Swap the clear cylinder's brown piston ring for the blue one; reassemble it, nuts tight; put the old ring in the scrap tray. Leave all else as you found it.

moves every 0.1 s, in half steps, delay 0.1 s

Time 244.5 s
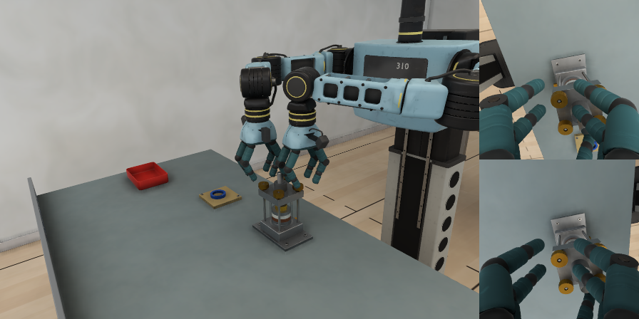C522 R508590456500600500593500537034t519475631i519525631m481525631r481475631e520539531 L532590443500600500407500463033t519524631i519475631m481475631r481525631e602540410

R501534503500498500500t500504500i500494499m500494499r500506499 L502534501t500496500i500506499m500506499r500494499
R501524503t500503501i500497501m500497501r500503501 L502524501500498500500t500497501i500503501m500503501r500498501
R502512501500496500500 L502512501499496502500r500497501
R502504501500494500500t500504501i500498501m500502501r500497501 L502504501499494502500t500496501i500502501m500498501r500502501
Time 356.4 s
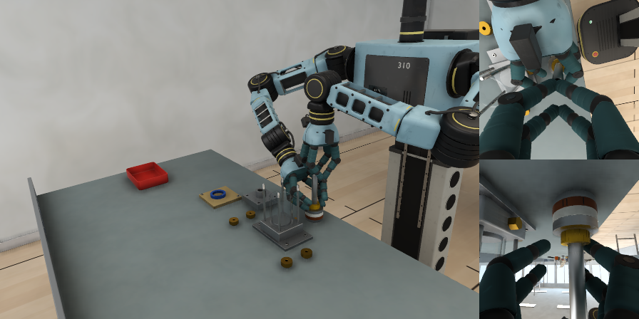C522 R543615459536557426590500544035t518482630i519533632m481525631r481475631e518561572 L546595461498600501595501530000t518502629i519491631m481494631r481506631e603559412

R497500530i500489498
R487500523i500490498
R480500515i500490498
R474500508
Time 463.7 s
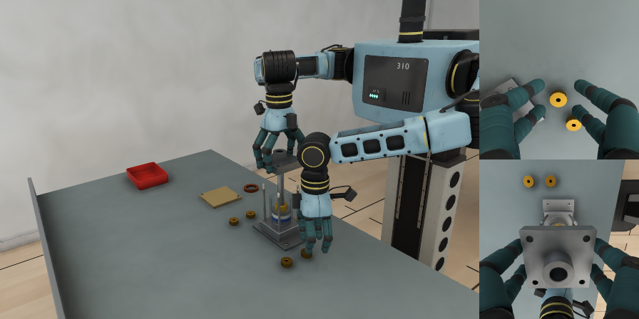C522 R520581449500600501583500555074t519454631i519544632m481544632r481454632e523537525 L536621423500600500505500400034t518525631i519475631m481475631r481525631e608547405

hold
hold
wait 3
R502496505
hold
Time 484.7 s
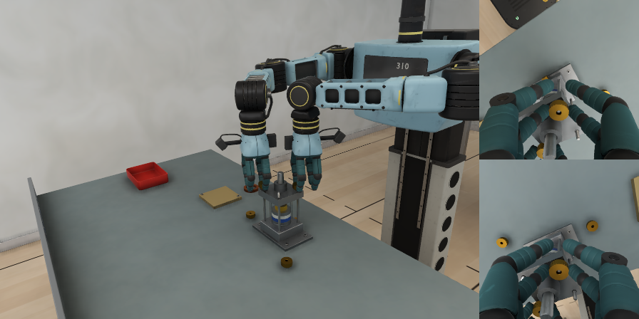C522 R505596451500600500496500600009t519487630i519511629m481518631r481481631e523543526 L535595447500600500495500400010t518514629i519488629m481482631r481518631e602537410

R513498524503654499500t500506498i500491497m500489496r500513496 L491498482500644500500i500502499
R517498519501654498500i500491496 L487498485499644502500e496498505
R519498516500638500500i500495497 L487498489499628502500
R509498509500558500500t500499500i500502500m500492497r500508497 L495498496499552502500t500503501i500496501m500509497r500492497
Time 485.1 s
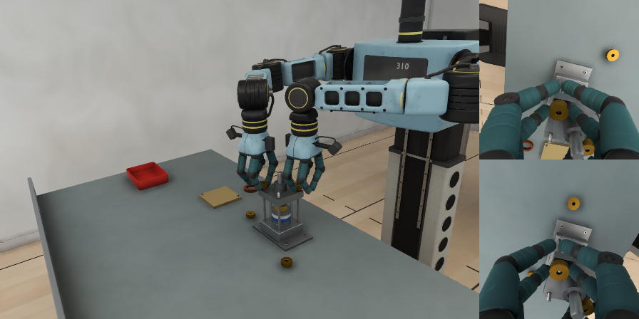C522 R507596455500600500574500568000t519490629i519506628m481518630r481482631e520543531 L533596443500600500424501435001t518510628i519494627m481482631r481518631e602537410

R498498499500466500500t500492501i500510503m500498499r500501499 L507498503499466502500t500507502i500490503m500502499r500498499
R489498490500394500500t500489502i500515504m500502500r500497500 L515498511500402500500t500510503i500486504m500497500r500503500
R487498485500362500500t500490502m500503500r500497500 L517498515500372500500
R489498481500350500500i500509502m500503501r500497501 L515498520500360500500m500497500r500503500
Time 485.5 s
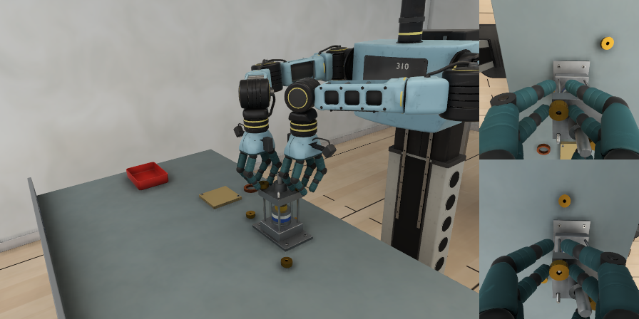C522 R507596455500600500577500564012t519485630i519512629m481519630r481481631e520543531 L533595443500600500421500438014t518516630i519486629m481481631r481519631e602537410

R493500481500348500500 L512500521500358500500m500499500
R500498478499346502500r500499500 L507500523500356500500t500501500
R504498478497346501500m500499500 L504500524500356500500
R510498478497346501500m500499500r500501500 L498498523500356500500
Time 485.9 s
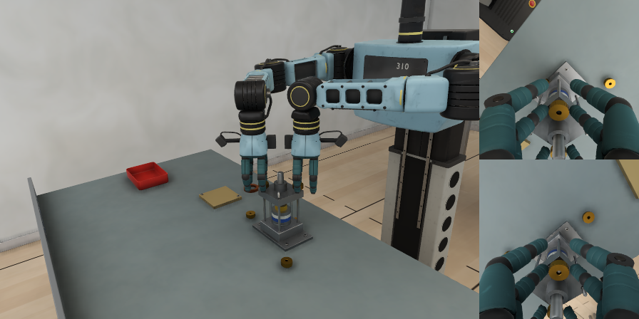C522 R505596452501600501502499600025t519479631i519521631m481522631r481478631e523543526 L535595446500600500489500401025t518521631i519480631m481479631r481521631e602536410

R512498484498362499500t500504500i500495500m500494500r500505500 L496498522500372500500t500495500i500504500m500505500r500496500
R504500495500442500500 L499498511500448500500
R498500508500536500500t500505500r500505500 L504500497500534500500i500504500
R494500517500606500500t500501499i500497499m500496498r500504498 L507500486500600500500t500499500i500501500m500501500r500499500e508500493
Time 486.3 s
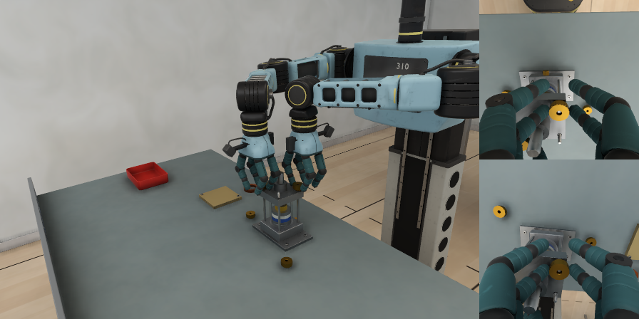C522 R506596448501600500435500576020t519482631i519518631m481519631r481481631e525542523 L535595450500600499554499416020t518518631i519482631m481481631r481520631e601536411

R494500522500638500500t500503498i500494497m500491496r500509496 L508500479500628500500t500498499i500505498m500506498r500494498e509502491
R499498526500650500500t500505498i500490496m500487495r500513495 L503498479500640500500t500495498i500509497m500511496r500489497e508500493
R503498526502652501500t500505498 L499498479500642500500t500493497i500511496m500513495r500487496
R508498526502654501500 L494498480500644500500m500513495r500488496
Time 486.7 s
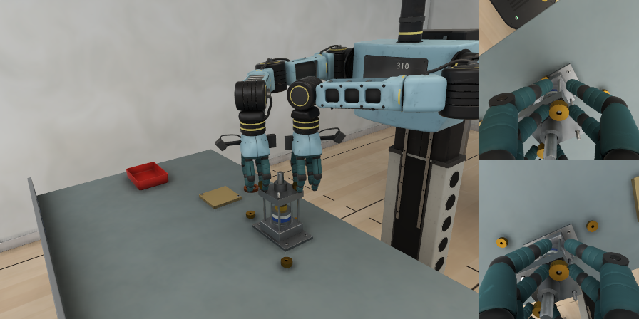C522 R505596451501600500496500600011t519485629i519512629m481518631r481482631e523543526 L535596447500600500495500400012t518515630i519486630m481482631r481519631e602536410

R513498524502654501500i500498499 L491498482500644500500
R517498519500654500500 L487498485500644500500t500506502i500492503m500502500r500497500
R519498516500638500500 L485498489500628500500t500512503i500485504m500497500r500503500
R509498509500558500500t500498501i500503501m500492497r500509497 L495498497500552500500
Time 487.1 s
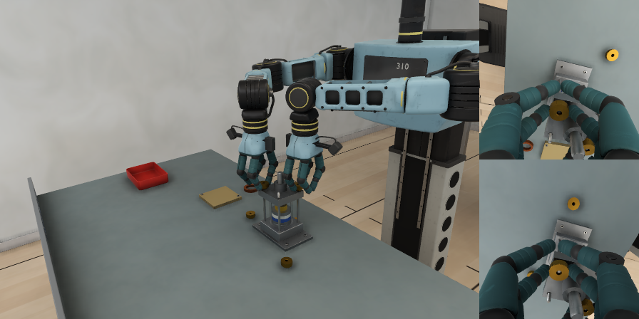C522 R507596455500600500574500568002t519488628i519507627m481518631r481482631e520543531 L534596443500600500424500435001t518510628i519493627m481482631r481518631e602537410

R496498500501466498500t500494502i500510503m500498499r500502499 L507500503497466501500i500491502m500497500r500503500
R488498492501394498500t500491503i500513504m500503500r500498500 L515500511497402501500
R486498487500362500500i500512503m500503500r500497500 L517498515499372502500m500499500r500501500
R491498482498350499500m500503500r500497500 L515498520500360500500r500499500
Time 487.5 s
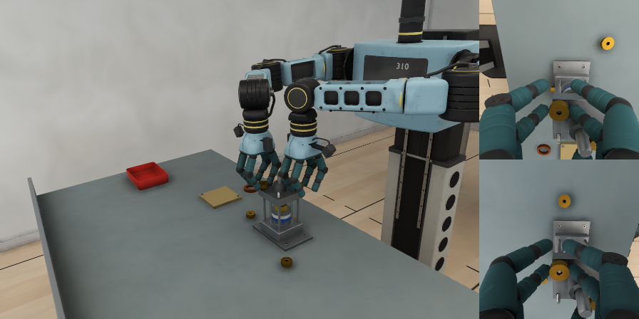C522 R507596455501600500577499564014t519484630i519514629m481519631r481481631e520543531 L533596443500600500421500438025t518521631i519480631m481479631r481521631e602537410

R494498480497348501500 L512498521500358500500r500499500
R500498478497346501500t500499500m500501500r500499500 L507500523500356500500m500501500e495492506
R504498478499346502500r500500501 L502500523500356500500e491492509
R510498478499346502500m500499500 L498500523502356501500e488492512
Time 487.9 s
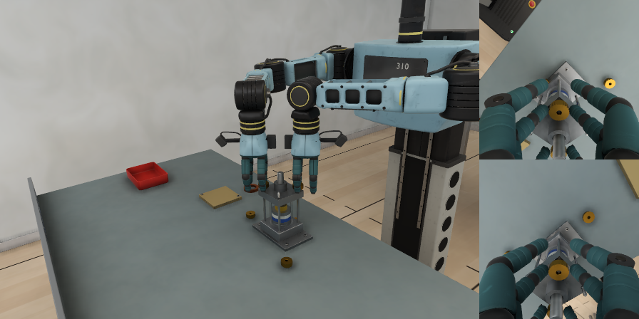C522 R505596452501600500502500600025t519479631i519521631m481522631r481478631e523543527 L535595446500600499489499401026t518521631i519479631m481478631r481521631e602536410

R511498481499362502500t500505500i500496500m500495500r500505500 L495498520500372500500t500495500i500505500m500505500r500495500
R505500494500440500500r500506500 L500498509500444500500m500505500
R499500506500530500500m500495500 L505498498500528500500
R494500517500600500500t500501499i500499500m500498499r500503499 L508498488500592500500t500499499i500503498m500504498r500496498
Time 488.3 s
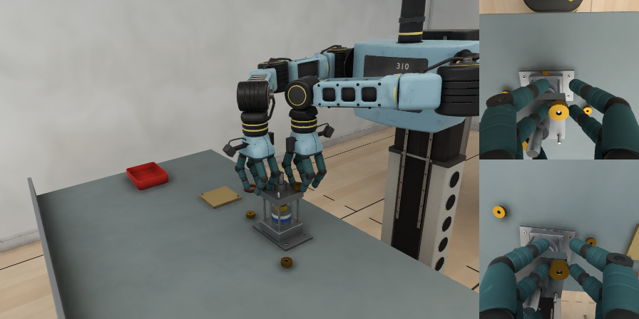C522 R506596448500600500435500576020t519482631i519519631m481519631r481481631e525542523 L534596449500600499554499416020t518518631i519482631m481481631r481519631e600535412

R494500522500632500500t500503498i500495498m500493497r500508497 L506500483500622500500t500497498i500507497m500509496r500491496
R498498523500642500500t500506497i500491496m500488495r500513495 L502500481500632500500t500495498i500510496m500513495r500487495
R503498526500644500500t500506498i500490496m500487495r500513495 L501498480500634500500t500495498
R508498526500644500500r500513495 L496498480500636500500t500497499
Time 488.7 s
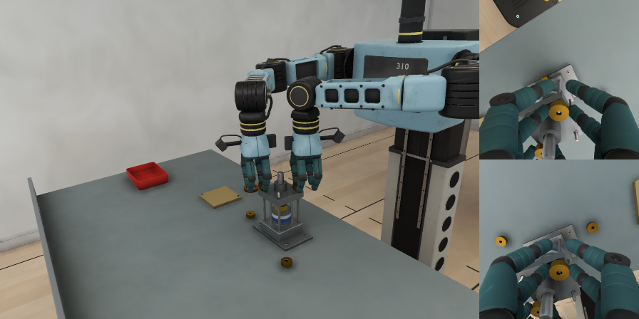C522 R505596451500600500492500600012t519486629i519514629m481518631r481482631e523542526 L535596447500600500499500400010t518514629i519488629m481482631r481518631e602536410

R511498523500646500500 L493498483500636500500i500502499
R516498521500646500500i500499500 L489498486500636500500
R518498518501638498500m500488496 L487498489500628500500r500489496
R514498513501600498500t500497501i500503502m500491498r500509497 L490498493500592500500t500502501i500497501m500509497r500492497
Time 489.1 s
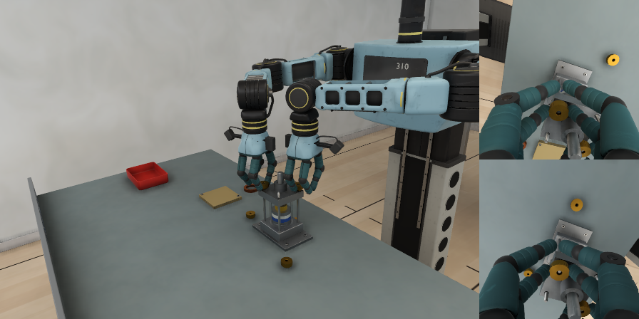C522 R506596454500600499567500574001t519490628i519507627m481518630r481482631e520543530 L534596444500600500430500429002t518512628i519493627m481482631r481518631e602537410

R510498507501556498500t500493502i500509503m500498499r500502499 L495498497499552502500t500506502i500490503m500502499r500498499
Rt500490503i500513504m500502501r500497500 L500498500t500509502i500486504m500498500r500503500
R503498504t500491502m500503500r500497500 Lm500497500
Rr500497500 Lr500503500
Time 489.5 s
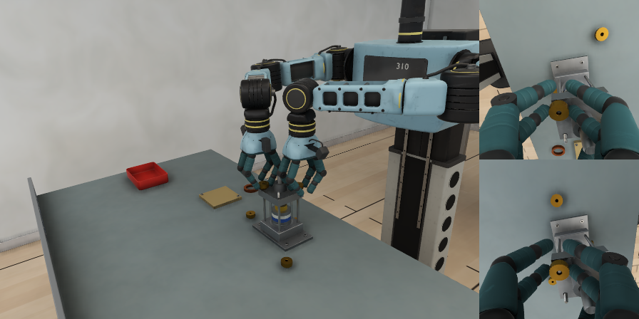C522 R508596456501600500592500539014t519484630i519514629m481519631r481481631e520543532 L532596443500600500407500462014t518516630i519487629m481481631r481519631e602538410

L502498501t500502501
Rr500499500 Lr500501500
Lr500499500
Lr500499500
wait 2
R496498498500454500500 L509500504500458500500
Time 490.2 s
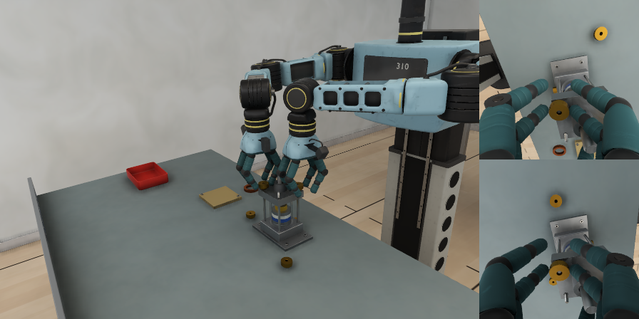C522 R508596456501600500593499538026t519479631i519521631m481521631r481478631e520543532 L532595443500600500407500463025t518521631i519480631m481479631r481521631e602537410

R490498493499408502500 L514500509500414500500
R488498488499374502500 L516498512500382500500
R488498483499362502500 L516498517500370500500e500494500
R492498480499356502500 L513498519500368500500e499490502
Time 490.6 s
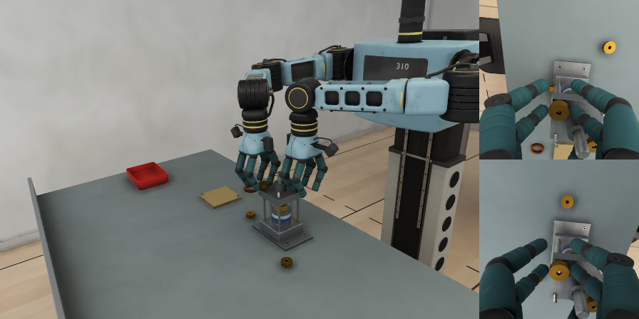C522 R507596455501600500571500570026t519479631i519521631m481521631r481478631e521543530 L534596444500600500427500432025t518521631i519480631m481479631r481521631e603537409

R494498480500354500500 L509500522500366500500
R501500480500354500500 L507500523500366500500
R505500480498354499500 L502500523500364500500
R510500480497354501500 L498498523500364500500
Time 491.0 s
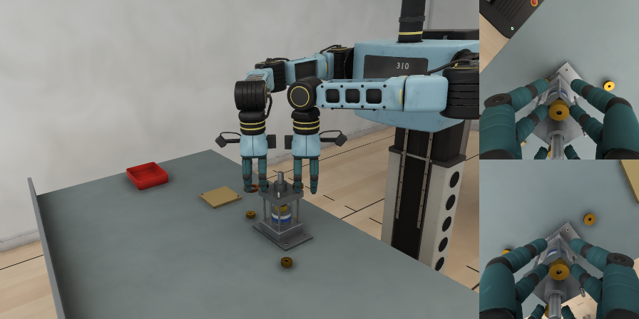C522 R505596451501600501497499600026t519479631i519521631m481521631r481478631e523542526 L535596447500600499493499400025t518521631i519480631m481479631r481521631e602536410

R512498484497370501500t500505500i500495500m500495500r500505500 L495498520502378501500t500495500i500505500m500504500r500496500
R504498495499448502500 L498498508502452501500
R498498508500540500500t500505500r500505500 L504498495500536500500i500504500m500504500r500496500
R494498517500608500500t500501499i500498499m500497499r500503499 L507500486500600500500t500498499m500501499r500498499
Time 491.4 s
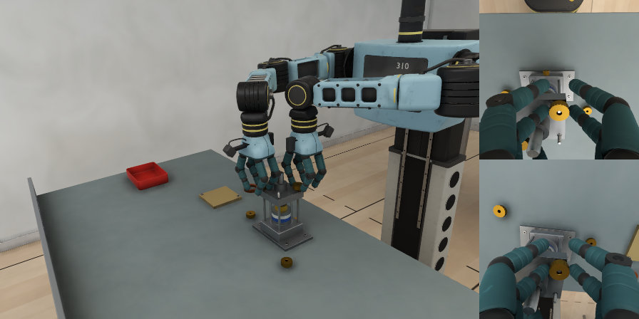C522 R506596448500600500434500575020t519482631i519518631m481519631r481481631e525542523 L534596450500600500554500416019t518518631i519482631m481481631r481519631e601536411

R495500524500640500500t500503498i500494497m500493497r500508497 L507500481500630500500t500496498i500505498m500506498r500493498
R499500526500650500500t500506497i500490496m500488495r500513495 L503500479500640500500t500493497i500510496m500512496r500488496
R503500526500652500500i500490496m500488495 L499498479500642500500i500511496m500513496r500487496
R508498526500654500500m500488496e488510521 L493498481500644500500i500508497
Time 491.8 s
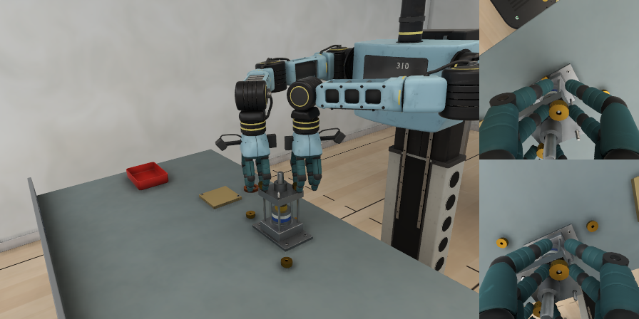C522 R505596451500600500496500600010t519486629i519512629m481518631r481482631e523542526 L535596447500600500495500400010t518513630i519487630m481481631r481518631e602536410

R513498524501654498500i500497499e490514520 L491498482500644500500
R519498520501654498500 L487498485500644500500t500506503i500491504m500502501r500498501
R519498516501638498500 L485498489497628501500t500511503i500485504m500497501r500503501
R510498507502558501500t500497501i500504501m500492497r500508497 L495498497497554501500r500503500
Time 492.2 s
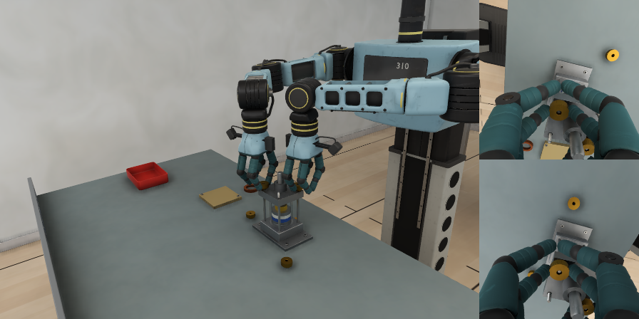C522 R507596455500600499574500568000t519489628i519506627m481518631r481482631e520544531 L533596443500600500424501435001t518510629i519493628m481482631r481518631e602537410

R496498498502464501500t500493502i500510503m500498499r500502499 L507500503499468502500m500497499r500503499
R488498492500394500500t500490503i500514504m500503500r500497500 L515500510500402500500
R486498487500362500500i500512503r500497500 L517500515500370500500t500501500m500500499r500501500e506492496
R491498482500350500500i500508502m500503500r500497500 L515500520500360500500
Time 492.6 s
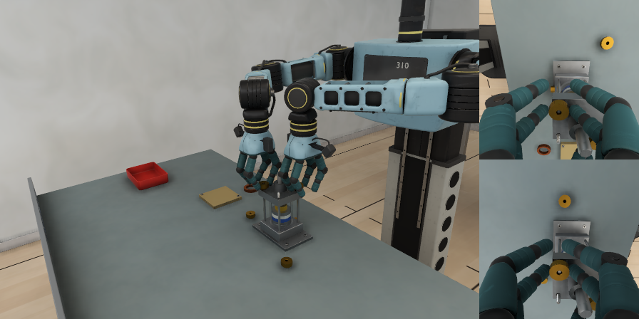C522 R507596455500600500577500564013t519484630i519513629m481519631r481481631e521544530 L533596443500600500421500438024t518520631i519480631m481478631r481521631e602537410

R494498480500348500500m500502501 L511498523500358500500
R500498478498346499500m500501501 L508498524500358500500r500499500
R504498478497346501500 L504498524500356500500
R508498479497346501500m500499500 L498500523500356500500
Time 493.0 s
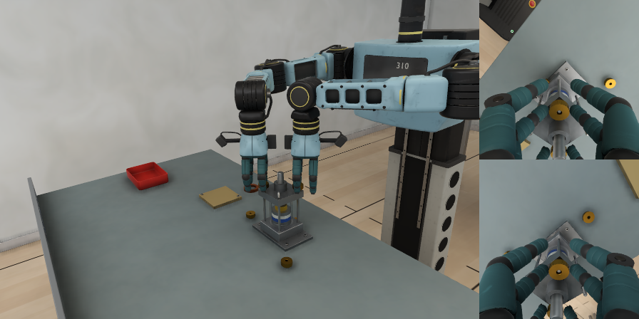C522 R505596451501600501502499600025t519479631i519521631m481522631r481478631e523543526 L535596446500600500489500401025t518521631i519480631m481479631r481522631e602536410

R510498483497362501500t500505500i500496500m500494500r500504500 L495500520500372500500t500495500i500505500m500504500r500495500
R505500494499442502500 L498500508500446500500r500495500
R499500506500536500500i500495500r500504500 L504498495500534500500
R494500517500606500500t500501500i500499500m500497499r500501500 L509498486500600500500t500499499i500501499m500501500r500497499
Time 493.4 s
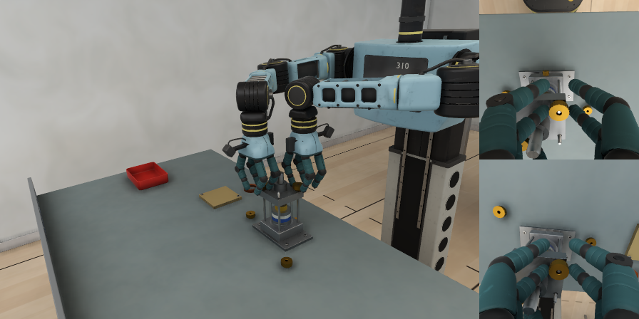C522 R506596448501600500435500576020t519483631i519519631m481519632r481480631e525542523 L534596449500600500554499416019t518518631i519482631m481481631r481519631e600536411

R495498524500638500500t500503498i500495498m500492497r500506498 L507498481500630500500t500497498i500505498m500506498r500493497
R499498526500650500500t499500500i500499500m500497499r500504500 L502498481500640500500t500499500i500501500m500504500r500497499
R503498526500652500500t500499500m500497499 L499498479500642500500t500500501i500500501m500505500r500496500
R510498525500654500500t500499501m500497499r500505500 L493498481500642500500t500501501m500505500r500496500
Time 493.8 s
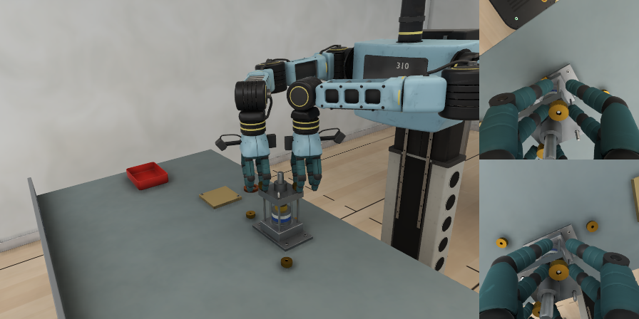C522 R505596451500600500496500600013t519486630i519515630m481518631r481481631e523543526 L535596447500600500494500400012t518515630i519486630m481481631r481518631e602536410

R514498522503654499500m500496499 L491500482500642500500m500506499r500495499
R519500520501654498500m500495499r500506499 L487500485500644500500m500506499r500494499
R519500516501638498500t500495500i500505500m500500499r500501499 L485500489500630500500t500505500i500495500m500501499r500499498
R509500509500558500500r500500499 L495500497500554500500r500500498
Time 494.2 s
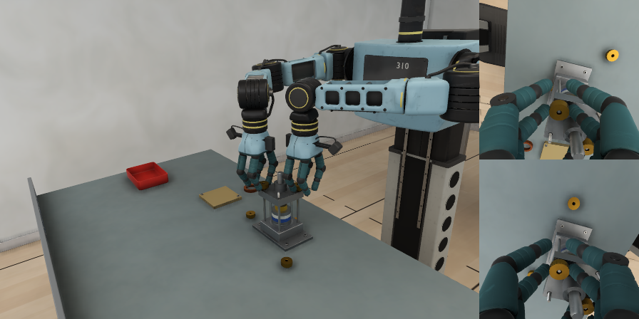C522 R507596455500600500574500568015t519484631i519516631m481519632r481481632e520544531 L534596443500600500424500435015t518516631i519484631m481482632r481519632e602537410

R496500498500464500500i500505500m500501499r500500498 L507500503499466502500i500495500m500500499
R489498490500394500500t500498500r500500498 L515498511499400502500t500502500m500500499e504492497
R487498485500362500500 L517498515499370502500m500500499r500500499e504492497
R491498482500350500500m500501500r500499500 L515498520500362500500m500500499e499490502
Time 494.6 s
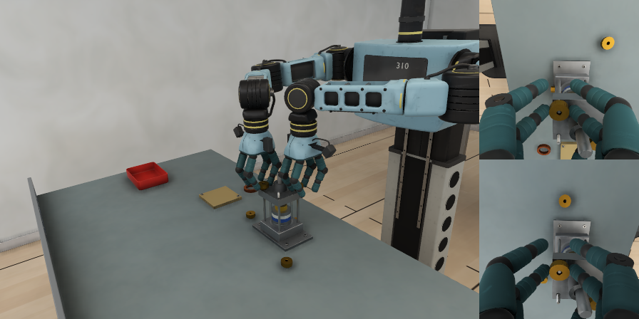C522 R507596455500600500576500564025t519479631i519521631m481520631r481481631e520544531 L533596443500600500421500438025t518520631i519479631m481481631r481520630e602538410

R493498481499348502500 L512498521500358500500m500500499
R499498479499346502500 L507498523500358500500m500500499
R504498478499346502500r500499500 L502500523500356500500m500499500r500500501
R509498477499346502500 L498500523500356500500r500501501
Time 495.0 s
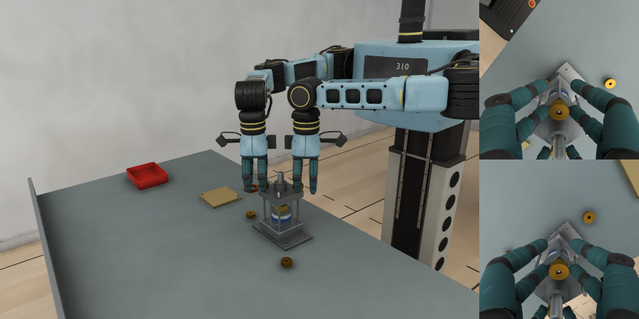C522 R505596452501600500502500600026t519479631i519521631m481521631r481480631e523543526 L535596446500600499489499401026t518521631i519479631m481480630r481520630e602536410

R511498481498362499500t500505500i500495500m500495500r500499500 L497500521500372500500t500495500i500505500m500503501r500497501
R505498494498444499500 L500498509500446500500
R498500508500536500500 L504498495502534501500r500495500
R494500517500606500500t500501499i500498499m500496498r500504499 L507498486502598501500t500499499i500503499m500502499r500497499
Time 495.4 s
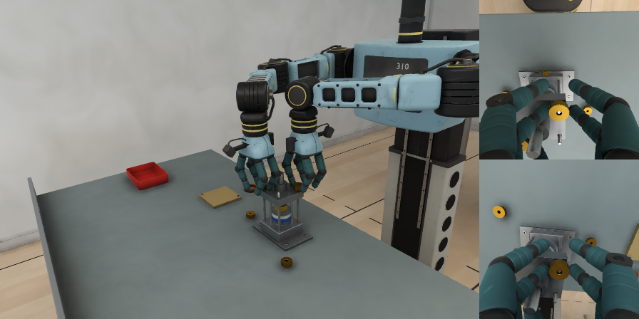C522 R506596448501600500435500576020t519482631i519518631m481519631r481479631e525542523 L535596450500600499554499416020t518518631i519482631m481481631r481519631e600536411

R496500522500638500500t500503498i500494497m500492497r500509498 L507500481500630500500t500497498i500506497m500507497r500493497
R501498525500650500500t500506497i500490496m500488495r500513496 L503500479500640500500t500499500i500501500m500504500r500497500
R505498527500652500500t500505498 L499498479500642500500t500500501m500504500r500496500
R510498525502654501500 L493498481500642500500m500504500
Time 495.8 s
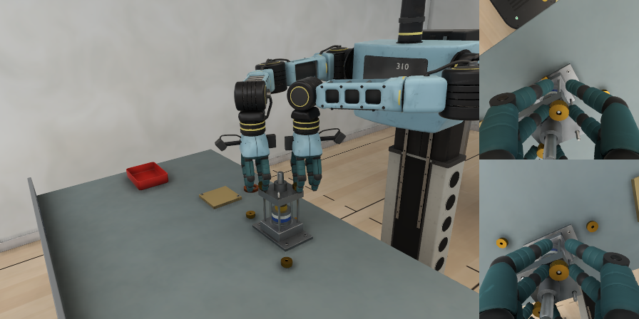C522 R505596451501600500496500600010t519486629i519513629m481518631r481481630e523543526 L535596447500600500495500400012t518515630i519486630m481481631r481518631e602537410

R514498522502654501500i500498499 L491500482500644500500m500505499r500495499
R519498520501654498500 L487500485498644499500m500506499
R519498516501638498500m500489496 L485500489498630499500t500505500i500494500m500501499r500500499
R510498507501560498500t500498501i500503501m500492497r500507498 L495500497499556502500m500500499
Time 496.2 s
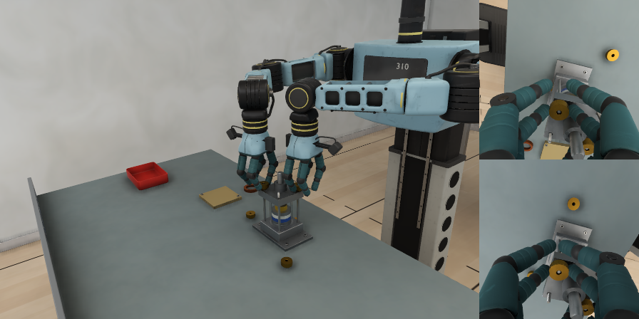C522 R507596455500600500574500568002t519489628i519507627m481518631r481481630e520544531 L534596443500600500424500435015t518516631i519484631m481482632r481519632e602538410

R496498498500470500500t500493502i500509503m500499499r500502500 L507500503499472502500i500495500m500499499r500500499e500492500
R489498490500402500500t500490503i500513504m500503501r500498501 L515498510499408502500m500500499r500500499e504490497
R486498487500370500500t500492502m500503501 L516498512500378500500m500499499
R490498484500358500500m500503501r500497501 L516498519500368500500m500499500r500500499
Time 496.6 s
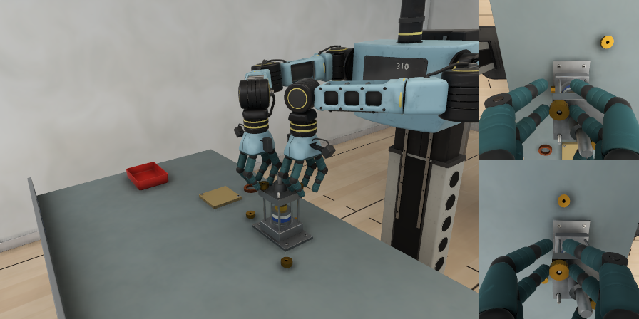C522 R507596455501600500578500563014t519483630i519514629m481519631r481481631e520544531 L533596443500600500420500440025t518521631i519479631m481481631r481520631e602537410

R493498481499356502500m500502500 L512500521500366500500
R499498479497354501500m500501500r500499500 L508500521500366500500
R501498479497354501500 L505498522500364500500r500501500
R508500479497354501500i500501500m500499500 L500498522500364500500
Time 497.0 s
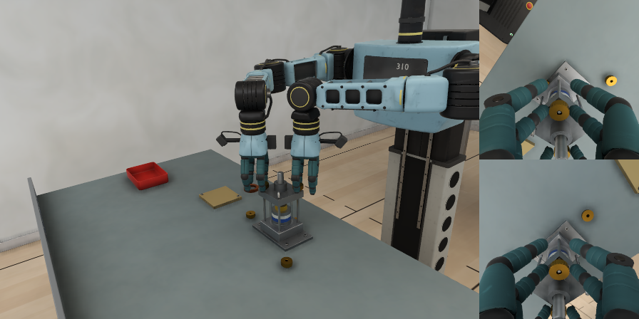C522 R505596452501600500509500600025t519479631i519520631m481522631r481478631e522543527 L535596446500600499482499402026t518521631i519479631m481479631r481520630e602536410

R510500483499362502500t500505500i500496500m500494500r500506500 L497498521500372500500t500495500i500505500m500505500r500497501
R510500489499402502500r500505500 L498500514500410500500
Rt500502500i500498500m500498500r500503500
R503498499t500502499i500496499m500495498r500505498 Lt500499499i500502499m500503499r500498499
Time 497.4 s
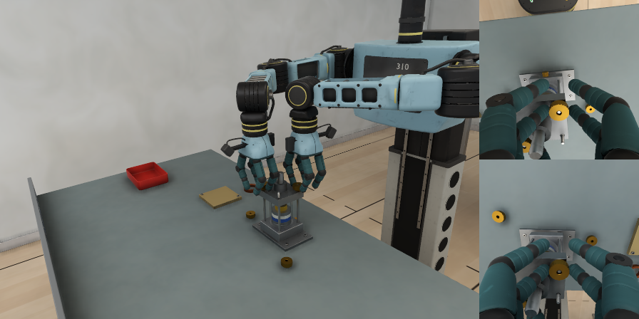C522 R506596449500600500438500578020t519483631i519518631m481519632r481481631e524542523 L535596449500600499550499413019t518517631i519482631m481481631r481519631e601536411

Rt500504498i500492497m500490496r500510496 Lt500499500i500501500m500503500r500496500
Rt500507497i500489496m500486495r500513495 Lm500504499
Rm500487495r500513495 Lr500495499
Lm500505499r500495499
